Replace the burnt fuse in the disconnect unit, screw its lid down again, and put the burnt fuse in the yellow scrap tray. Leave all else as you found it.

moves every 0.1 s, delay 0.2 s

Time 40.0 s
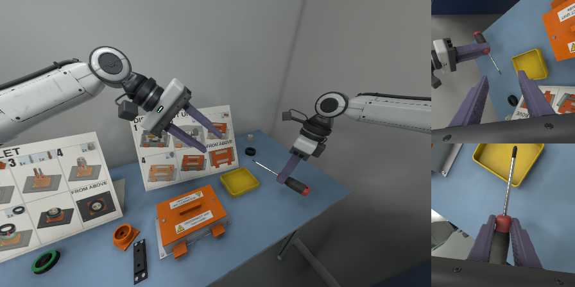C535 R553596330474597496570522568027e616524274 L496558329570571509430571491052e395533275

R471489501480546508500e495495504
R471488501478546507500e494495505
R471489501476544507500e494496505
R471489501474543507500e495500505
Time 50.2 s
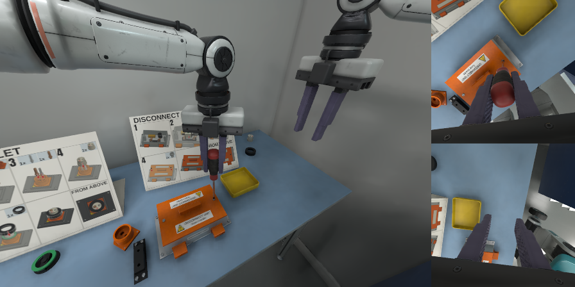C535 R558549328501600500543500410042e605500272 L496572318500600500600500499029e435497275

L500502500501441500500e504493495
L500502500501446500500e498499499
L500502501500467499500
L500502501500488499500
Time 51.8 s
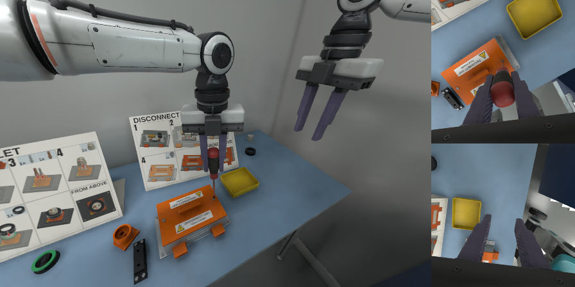C535 R558549328501600500543500410042e605500272 L496571318501600500600499492029e433500277

L500500500500558500500e497510505
L499500500500558500500
L500500501500558500500e497510504
L500500500500558500500
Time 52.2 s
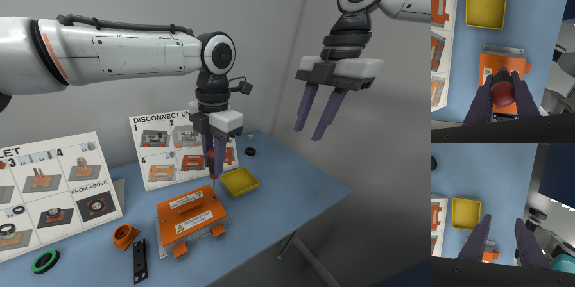C535 R558549328501600500543500410042e605500272 L496571318500600500556500417029e432505279

L500500500500558500500e498509504
L500500500501558500500
L500500500501558500500
L501500500500558500500e500508503
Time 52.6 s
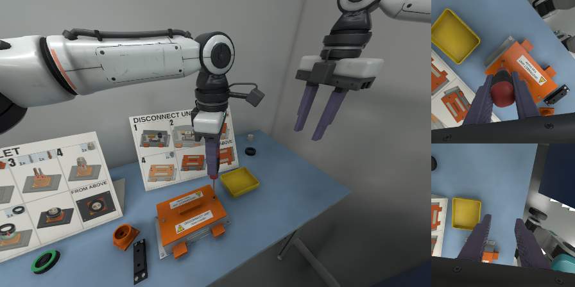C535 R558549328501600500543500410042e605500272 L496571318500600500471500404029e431509281

L500500500500558501500
L500500500500558500500e500507503
L500500500500558500500
L500500500500558500500
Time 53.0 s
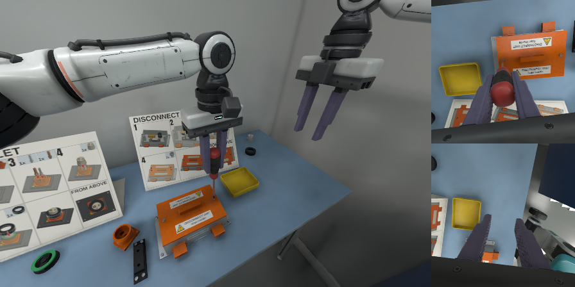C535 R558549328501600500543500410042e605500272 L496571318500600500407500463029e430513283

L500500500500558500500e499506502
L501500500500554500500
L500503500501534500500
L500506499500508500500
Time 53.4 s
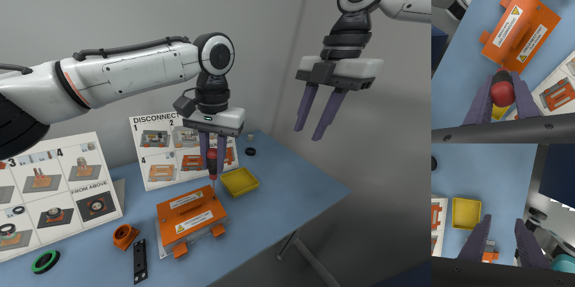C535 R558550328501600500543500410042e605500272 L496571318500600500412500548029e430517284

L500505500500477500500e499498499
L500503500500453499500e499494498
L500503500499443499500
L500503500499441500500e501494498
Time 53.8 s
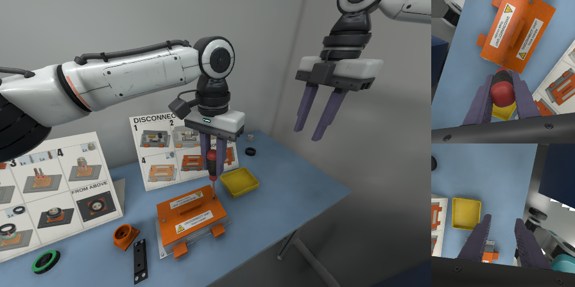C535 R558550328501600500543500410042e605500272 L496572318500600501410499543029e430518284

L501503500500440500500
L501503500500440500500e501492497
L501503500500441500500
L501503500500441499500e501492497
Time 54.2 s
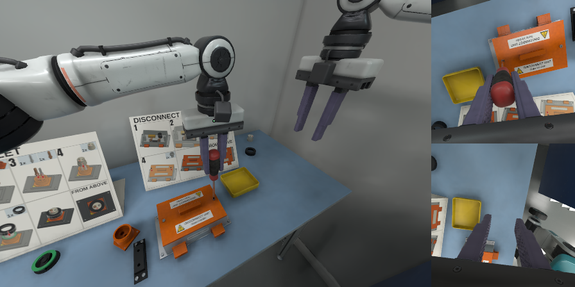C535 R558549328501600500543500410042e605500272 L496572318499600501410500457029e430515283

L501503500500441499500
L501503501500441499500e501492497
L501503501500441499500
L501503500500441499500e501490496
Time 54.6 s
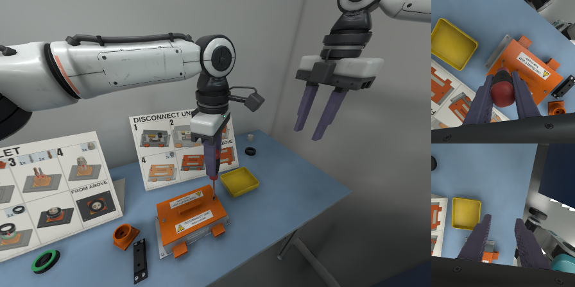C535 R558549328501600500543500410042e605500272 L496572318499600500477500403029e431511282

L501503500500441499500
L501503501500440500500e502490495
L501503501500440500500
L501503501500441499500e502489494
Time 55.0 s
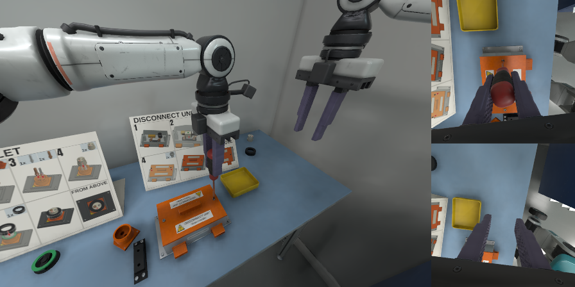C535 R558549328501600500543500410042e605500272 L496572318500600500561500421029e431507280

L500503501500441499500
L501503500500441500500e504488493
L501503500501441500500
L501503500501441500500e505487492
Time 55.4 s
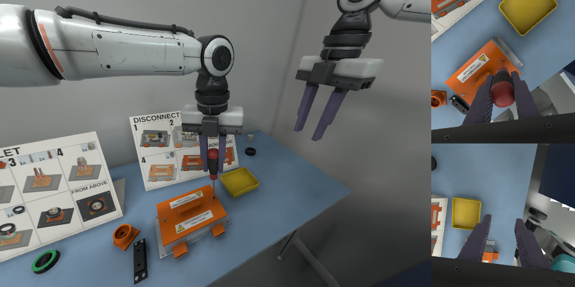C535 R558549328501600500543500410042e605500272 L496572318500600499600500499029e433502278

L500503501500441500500
L500502501500445500500e508488492
L500499500500465500500
L500496500500491500500
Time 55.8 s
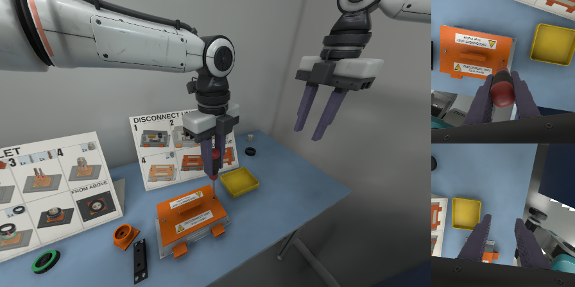C535 R558549328501600500543500410042e605500272 L496572318500600500565500576029e435497274

L500496500500522500500
L500498500500547500500e494509506
L500500500500556500500
L500500500500557500500e493511507
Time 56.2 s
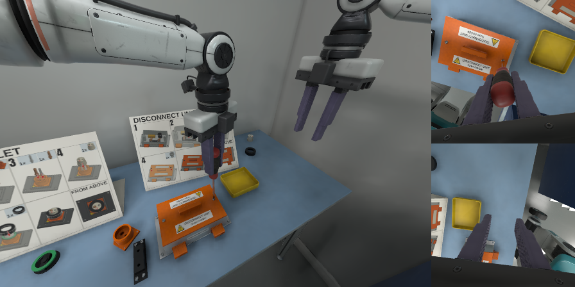C535 R558549328501600500543500410042e605500272 L496571318500600500569500572029e436495273

L500500501500558500500
L500499500500558500500e496512507
L500500500500558500500
L500500500500558500500e497510505
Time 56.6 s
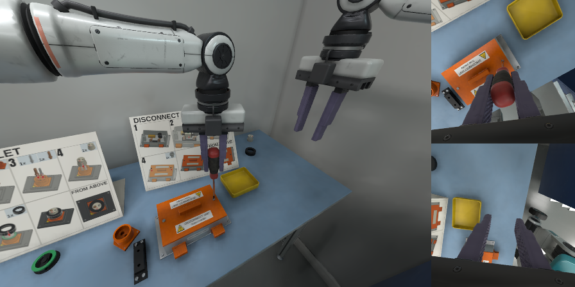C535 R558550328501600500543500410042e605500272 L496571318500600500600500492029e433501277

L500500500500558500500
L500500500500558500500e497510505
L499500500501558500500
L500500500501558501500e498510504
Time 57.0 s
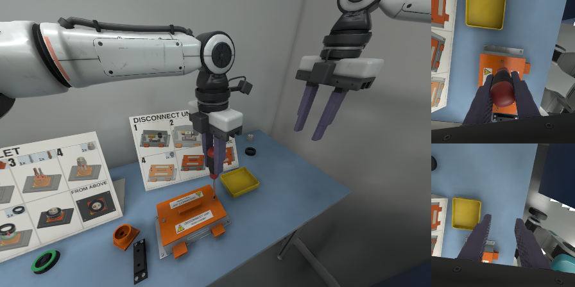C535 R558549328501600500543500410042e605500272 L496571318500600499556500417029e432506280

L500500500500558501500e500508503
L500500500500558500500
L501500500500558500500e499508503
L500500500500558500500
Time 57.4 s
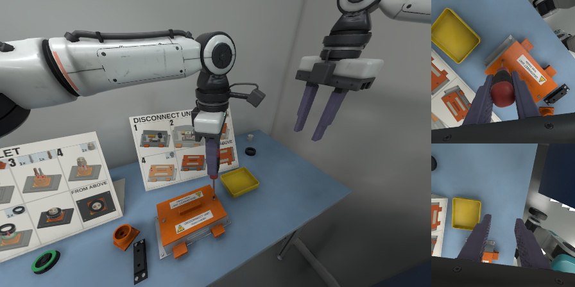C535 R558550328501600500543500410042e605500272 L496571318499600500471500404029e431510281

L500500500500558500500e499508503
L500500500500558500500
L500500500501558500500e499508503
L501500500500558500500
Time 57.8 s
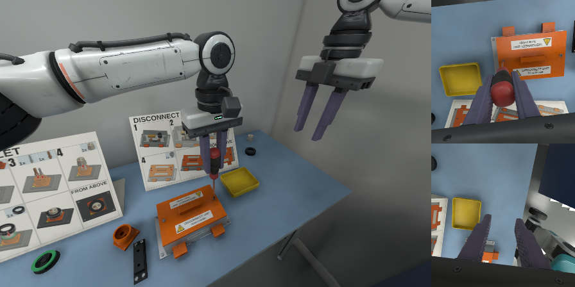C535 R558549328501600500543500410042e605500272 L496571318500600500407500463029e430514283

L500499500500558500500e500505502
L500500500500554500500
L500500500500534500500
hold
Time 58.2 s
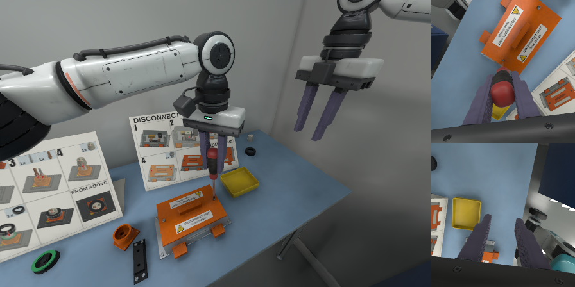C535 R558549328501600500543500410042e605500272 L496571318500600501412500548029e430517284

hold
L500499500500500500500
hold
L500500500
L500503500
L500506500500496500500
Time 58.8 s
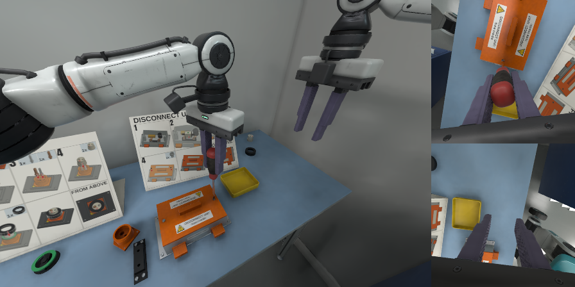C535 R558550328501600500543500410042e605500272 L496571318500600500424500565029e430518285

L500505500500476500500e497497498
L500504500500453500500e499494498
L500503500500443500500e500494498
L500503500500442500500
